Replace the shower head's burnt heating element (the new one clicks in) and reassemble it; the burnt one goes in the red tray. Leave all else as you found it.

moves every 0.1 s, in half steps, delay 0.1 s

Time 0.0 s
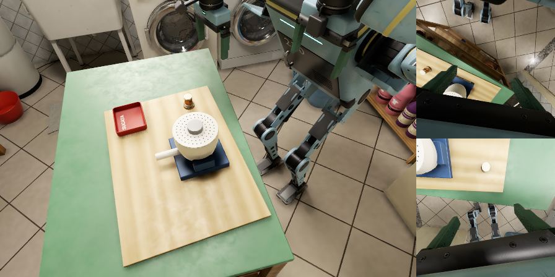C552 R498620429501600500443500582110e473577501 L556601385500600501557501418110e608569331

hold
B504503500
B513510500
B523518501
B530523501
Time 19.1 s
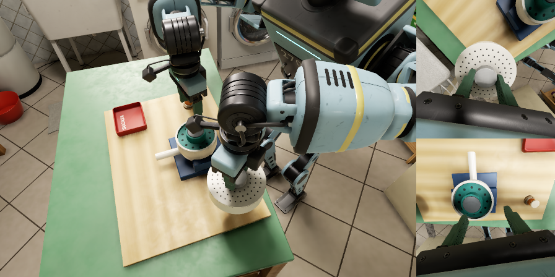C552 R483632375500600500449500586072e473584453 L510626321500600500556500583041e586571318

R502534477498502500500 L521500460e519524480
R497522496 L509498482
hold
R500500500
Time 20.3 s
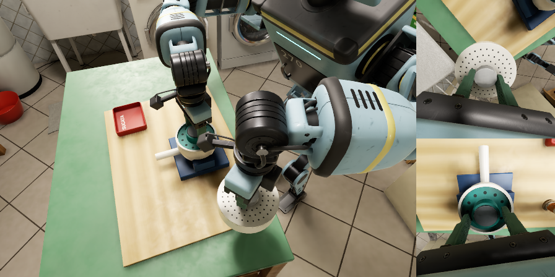C552 R486646369500600500450500587063e475591445 L514626313500600500556500583041e591575314

R500510500
hold
hold
R500500500500500500497
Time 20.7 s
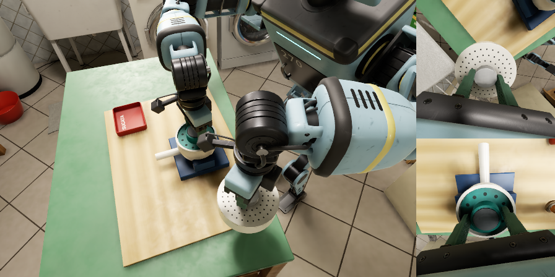C552 R486648369500600500450500587063e475593445 L514626313500600500556500583041e591575314

hold
R500500500500500500497
hold
R500500500500500500497
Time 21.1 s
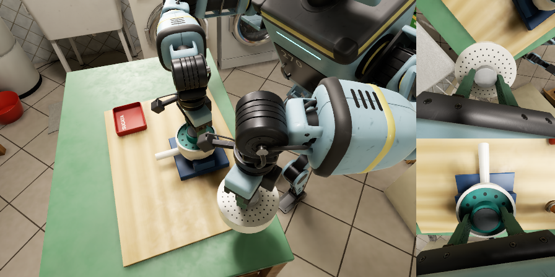C552 R486648369500600500450500587057e475593445 L514626313500600500556500583041e591575314

hold
R500500500500500500497
hold
R500500500500500500497
R500500500500500500497
R500500500500500500497
R500500500500500500497
R500500500500500500497
R500498500500500500497
R500488500500500500497
R500474500500500500497
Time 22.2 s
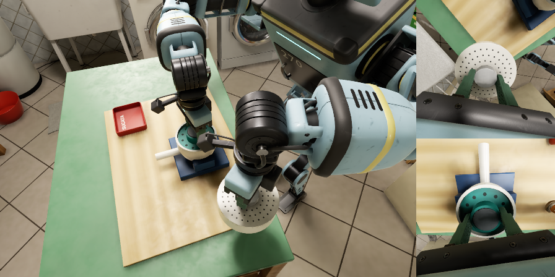C552 R486648369500600500450500587053e475593445 L514626313500600500556500583041e591575314

R500456500500500500497
R499444504500500500497
R491446516500500500497
R475456531500500500497e491472530
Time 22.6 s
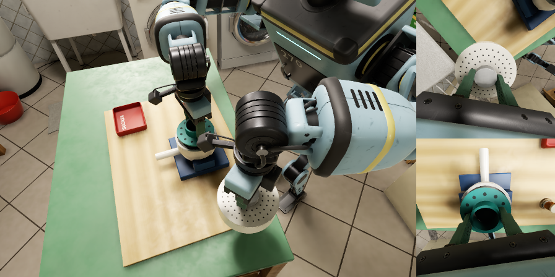C552 R486639369500600500450500587053e476589445 L514626313500600500556500583041e591575314

R455476555500500500497
R438492576500500500497
R432500587500500500497
R432502587500500500497
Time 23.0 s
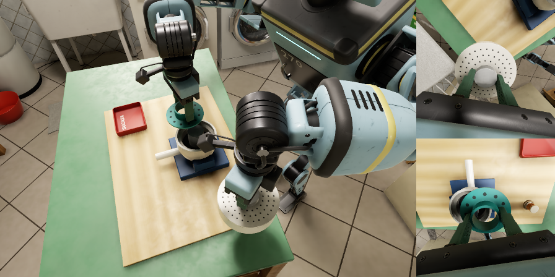C552 R477633380500600500450500587053e471585457 L514626313500600500556500583041e591575314

R437514580502500500497
R445532569502500500497e480514569
R463562545502500500497
R481588522
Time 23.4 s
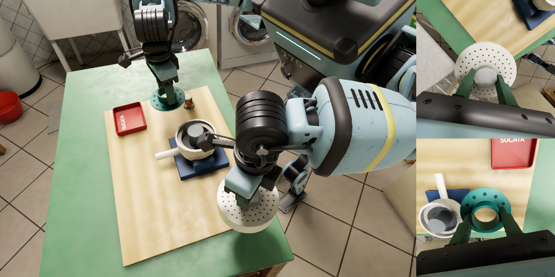C552 R463637397500600500450500587053e464588474 L514626313500600500556500583041e591575314

R495608507
R498608500
R500592500498500500497
R500570500498500500497
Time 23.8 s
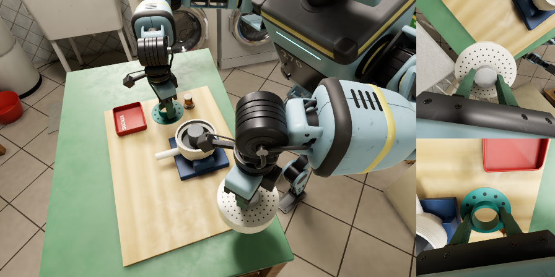C552 R461658400500600501450500587053e462599477 L514626313500600500556500583041e591575314

R502546500500500500497
R502528498500500500497e500508498
R500512500500500500497e500500500
Re500498502
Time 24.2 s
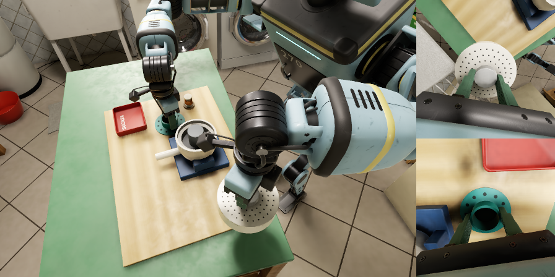C552 R461669400500600500450500587054e461604476 L514626313500600500556500583041e591575314

hold
hold
R500504500500500500514
hold
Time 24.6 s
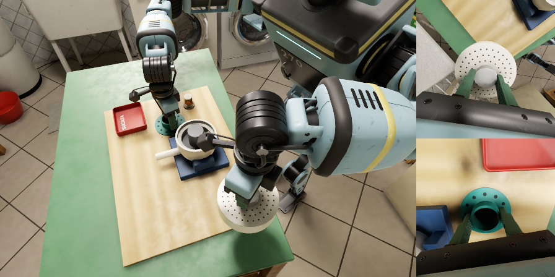C552 R461669400500600500450500587053e461604476 L514626313500600500556500583041e591575314

hold
hold
R500496500
R500482500
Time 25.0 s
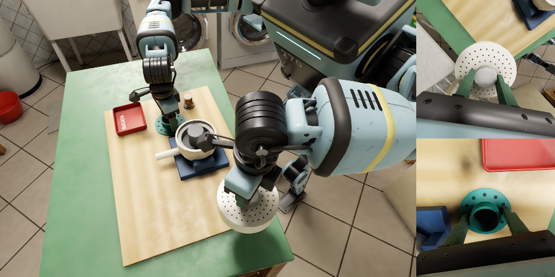C552 R461670400500600500450500587067e461604476 L514626313500600500556500583041e591575314

R500466500
R500438500
R500414500500500500497
R502398500
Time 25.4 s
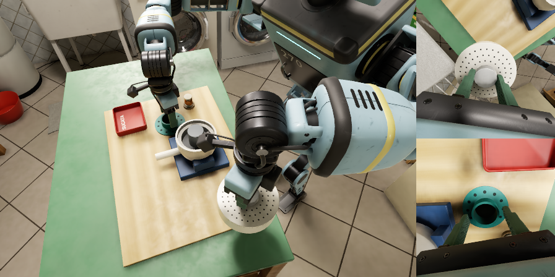C552 R461663400500600500450500587067e461601477 L513626313500600500556500583041e591575314

R504398497
R515408481e514452477
R532422460e519456458
R548452439e523468437
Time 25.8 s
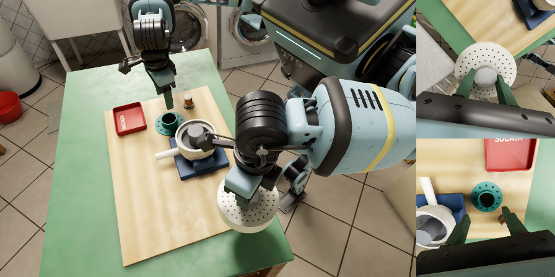C552 R463639397500600500450500587064e464588473 L513626313500600500556500583041e591575314

R560480425500500500497
R565494420
R565498420
R560502425
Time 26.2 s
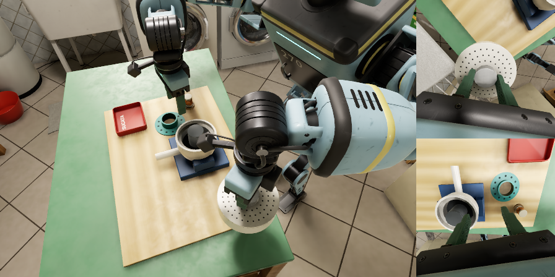C552 R474634383500600500450500587061e469586460 L514626313500600500556500583041e591575314

R553506434
R535516455
R517522479
R503516495
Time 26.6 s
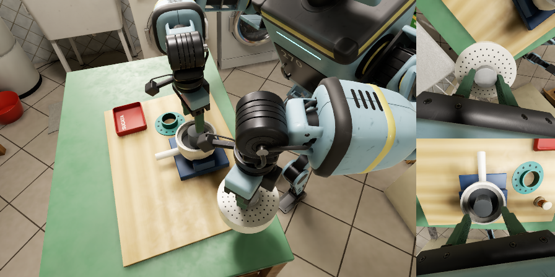C552 R486637369500600500450500587061e476588445 L514626313500600500556500583041e591575314

R500506500
hold
hold
R500514500500500500497
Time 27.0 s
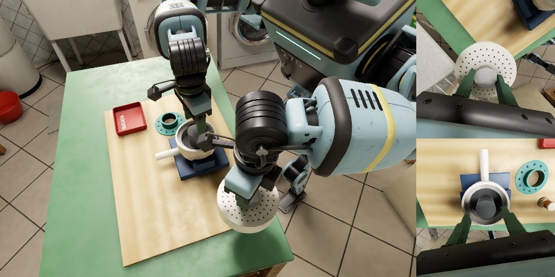C552 R486638369500600500450500587061e476588445 L514626313500600500556500583041e591575314

R500528500
R500540500500500500497e496514499
R500542500e496512501
R500534500500500500497
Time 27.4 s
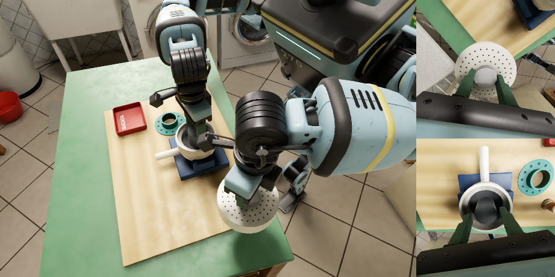C552 R486644369500600500450500587056e475590445 L514626313500600500556500583041e591575314

R500522500
R500510500
hold
hold
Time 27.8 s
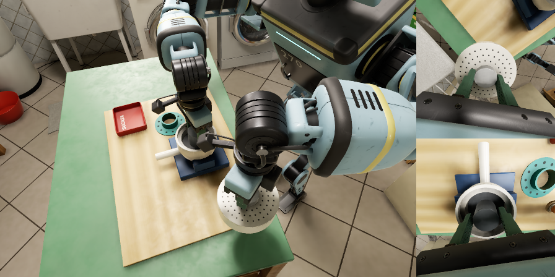C552 R486649369500600500450500587053e475592445 L514626313500600500556500583041e591575314

R500500500500500500497
hold
R500500500500500500497
hold
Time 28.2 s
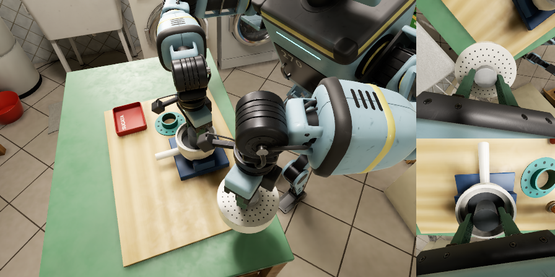C552 R486649369500600500450500587047e475592445 L514626313500600500556500583041e591575314

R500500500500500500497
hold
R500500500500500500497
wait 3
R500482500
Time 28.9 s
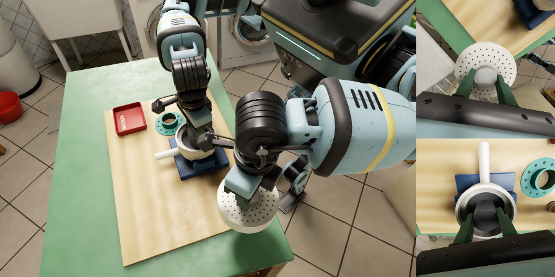C552 R486649369500600500450500587043e475592445 L514626313500600500556500583041e591575314

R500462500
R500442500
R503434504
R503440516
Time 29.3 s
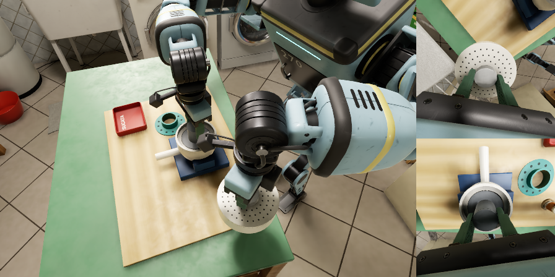C552 R486641369500600500450500587044e476589445 L514626313500600500556500583041e591575314

R506456533
R509476563
R511492587
R513498599
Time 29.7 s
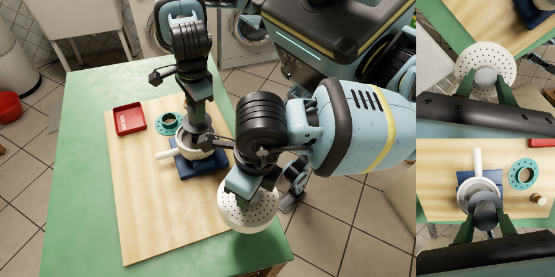C552 R487632376500600500450500587043e473584452 L514626313500600500556500583041e591575314

R516502601e471490588
R515514595
R513530583
R508560557
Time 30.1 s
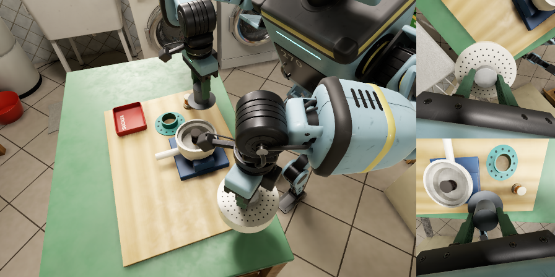C552 R490632397500600499450500587043e467583471 L514626313499600500556500583041e591575314

R503584528
R501600508e488544500
R502600502e491542494
R502582500
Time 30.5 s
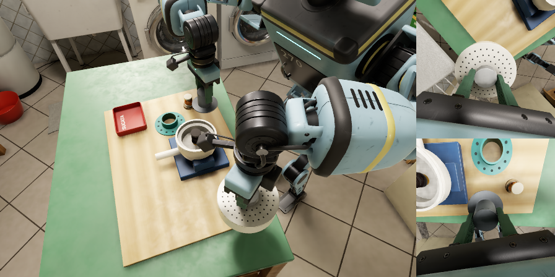C552 R491649405500600500450500587043e463591477 L514626313500600500556500583041e591575314

R500560500
R500540500
R500524500
R500510500
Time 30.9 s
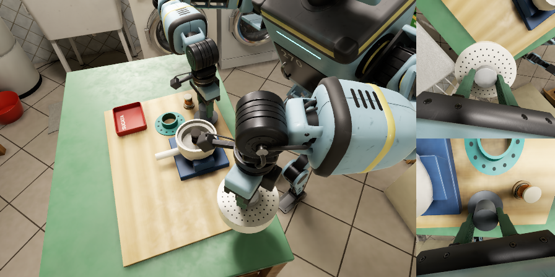C552 R492664405500600500450500587043e462598476 L514626313500600500556500583041e591575314

hold
hold
R500504500500500500515
hold
hold
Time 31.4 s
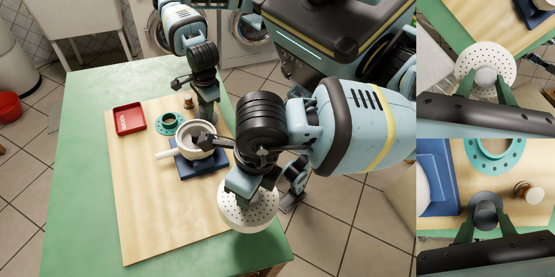C552 R492664405500600500450500587046e462598476 L514626313500600500556500583041e591575314

hold
R500490500
R500476500
R500450500
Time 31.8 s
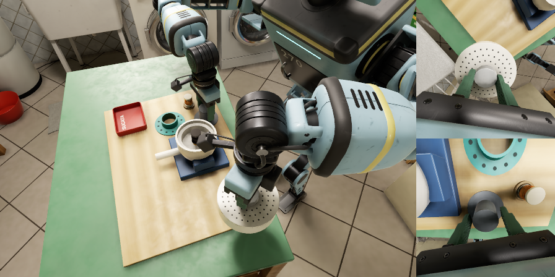C552 R492664405500600500450500587058e462598476 L514626313500600500556500583041e591575314

R500422500e507458507
R499406494500500500497e512448500
R497402480e515448491
R494420456
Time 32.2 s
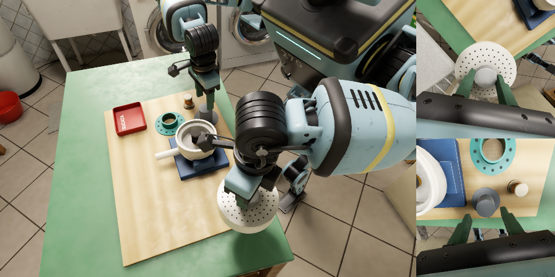C552 R491649405500600500450500587057e463590477 L514626313500600500556500583041e591575314

R489450427500500500497
R485476405
R484492397502500500497
R486500399
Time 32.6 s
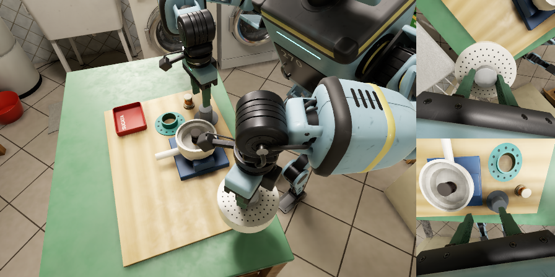C552 R489636388500600500450500587049e469585459 L514626313500600500556500583041e591575314

R485504405500500502497
R487512427498500502500
R493522459
R497522484
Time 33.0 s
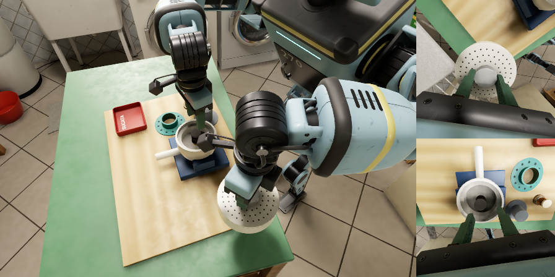C552 R486638370500600501450500587046e476588445 L514626313500600500556500583041e591575314

R497512496
hold
hold
hold
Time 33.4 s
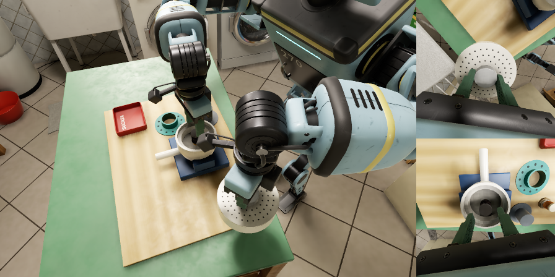C552 R486640369500600500450500587046e476589445 L514626313500600500556500583041e591575314

R500514500500500500492
R500528500
R500540500500500500493
R502544500
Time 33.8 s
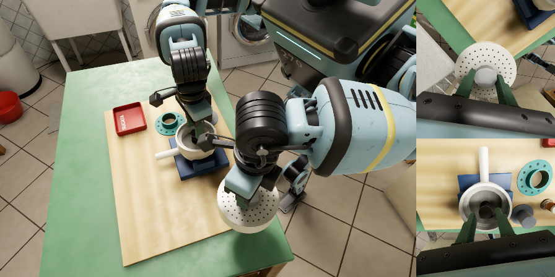C552 R486645369500600500450500587035e475592445 L514626313500600500556500583041e591575314

R502536500
R500522500e500504498
R500510500
R500502500
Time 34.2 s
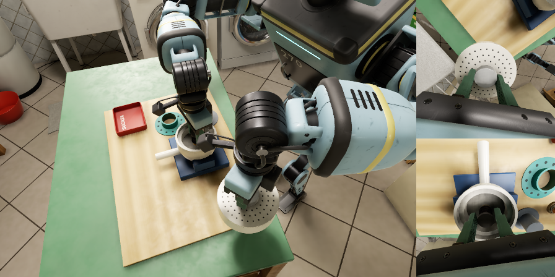C552 R486651369500600500450500587035e474594445 L514626313500600500556500583041e591575314

hold
R500500500500500500492
R500500500
R500500500500500500492
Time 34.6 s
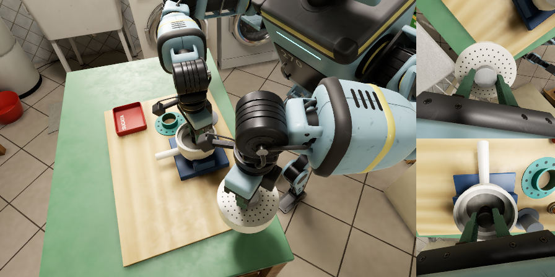C552 R486651369500600500450500587028e474593445 L514626313500600500556500583041e591575314

hold
R500500500500500500492
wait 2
R500492500
R500482500
R502466500
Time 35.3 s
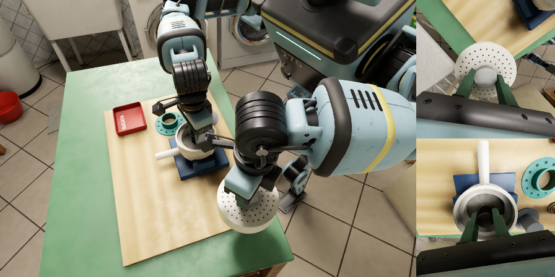C552 R486650369500600500450500587027e474593445 L513626313500600500556500583041e591575314

R500462502
R487452508
R469446520
R441464537
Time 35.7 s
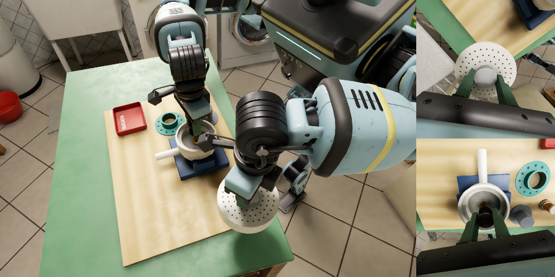C552 R484640370500600500450500587027e475590446 L514626313500600500556500583041e591575314

R420484553
R407498561
R405500561
R407502561e477504555
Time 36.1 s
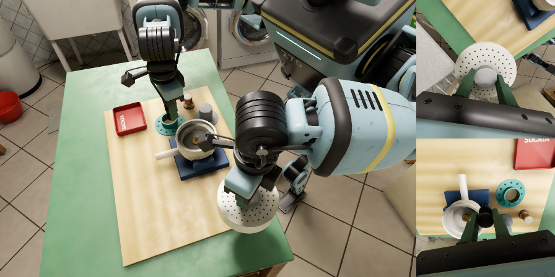C552 R466637381500600500450500587027e470589457 L513626313500600500556500583041e591575314

R407500561e482500548
R405500561
R407508561
R414528556
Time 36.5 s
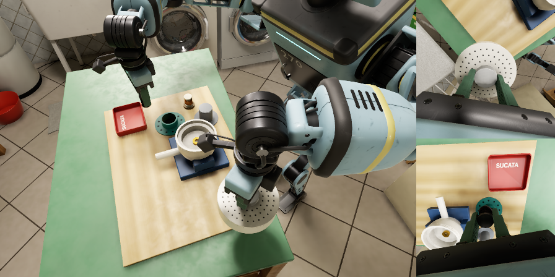C552 R446637394500600500450500587027e465590468 L514626313500600500556500583041e591575314

R425554548
R447580534
R471596517
R489590506
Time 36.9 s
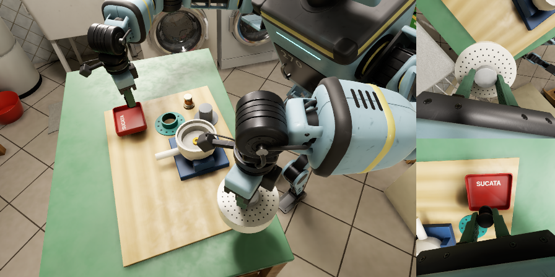C552 R432651403500600500450500587027e462597474 L514626313500600500556500583041e591575314

R498572502
R500548500e498518498
R502528500e500504498
R502510500e500500500
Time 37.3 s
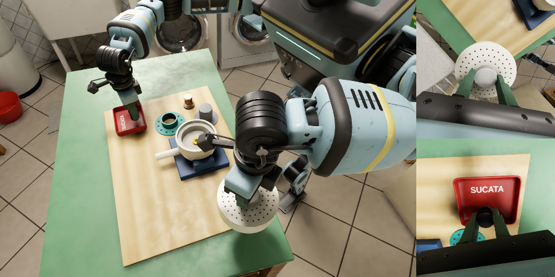C552 R431665404500600500450500587027e461604475 L513626313500600500556500583041e591575314

R500504500
R500504500
hold
R500504500500500500517
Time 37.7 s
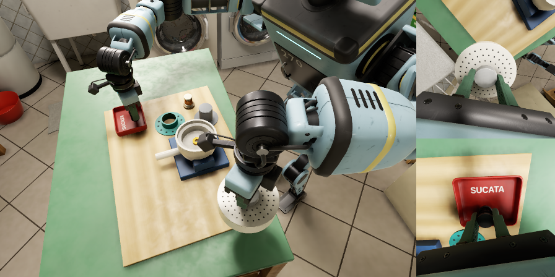C552 R431665404499600500450500587027e461604475 L514626313500600500556500583041e591575314

hold
hold
hold
R502496500
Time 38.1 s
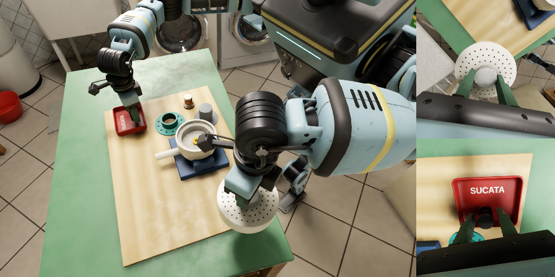C552 R431666404500600500450500587044e461604475 L514626313500600500556500583041e591575314

R502482500
R502466500
R507444503
R520434509500500498503
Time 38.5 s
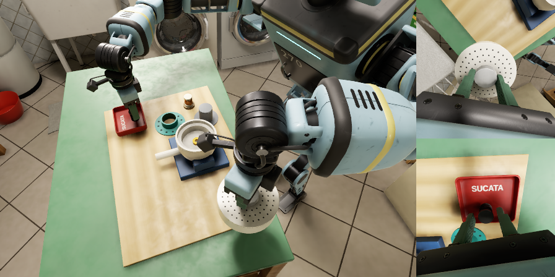C552 R432661404500600500450500587044e461603475 L514626313500600500556500583041e591575314

R548452520
R575478532
R592492539
R598498540e500488559
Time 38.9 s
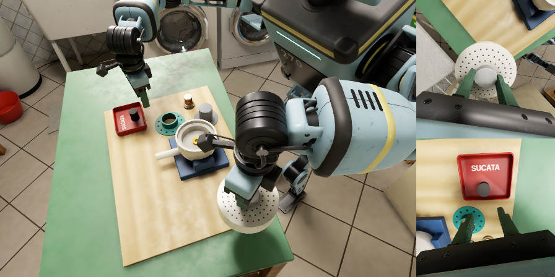C552 R444652409500600499450501587047e461598483 L514626313500600500556500583041e591575314

R601502541e502486548
R601502541
R596504540
R583504534
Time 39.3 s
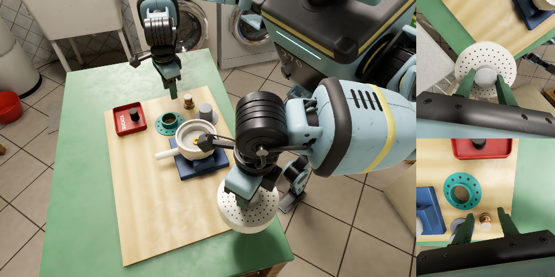C552 R468652419500600499450500587047e461595496 L514626313500600500556500583041e591575314

R557514523
R528522511
R511518504
R502506500500500500500
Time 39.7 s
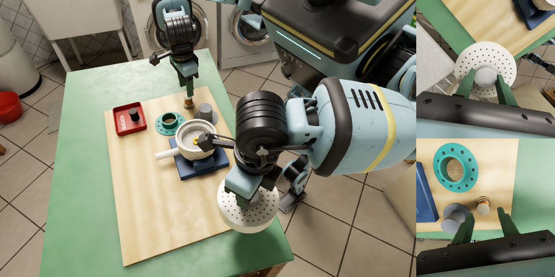C552 R476655422500600500450500587047e461597498 L514626313500600500556500583041e591575314

hold
R500500500
R500502500500500500493
R501514496
R501526492500500500493
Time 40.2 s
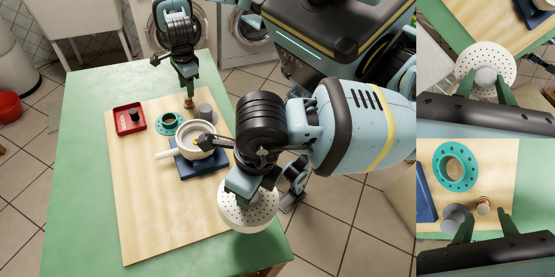C552 R476655422500600500450500587045e461597498 L514626313500600500556500583041e591575314

R501538494500500500495e498512488
R501544496e498512488
R502536498
R500522500
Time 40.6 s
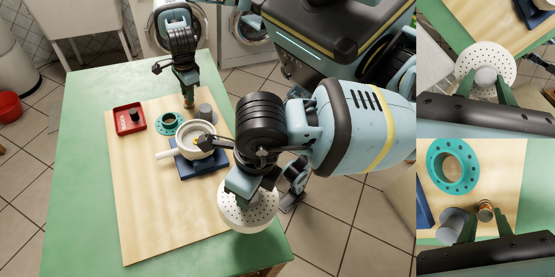C552 R476664421500600500450500587035e461600496 L514626313500600500556500583041e591575314

R500510500
R500502500
R500500500
R500500500500500500493
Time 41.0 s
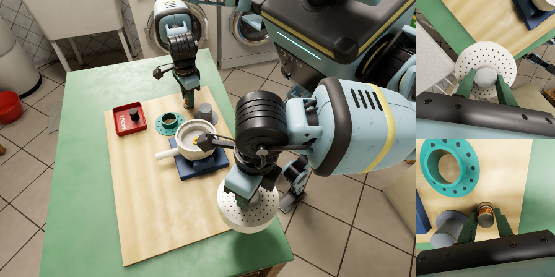C552 R476666421500600500450500587035e461601496 L514626313500600500556500583041e591575314

hold
R500500500500500500493
R500500500500500500493
hold
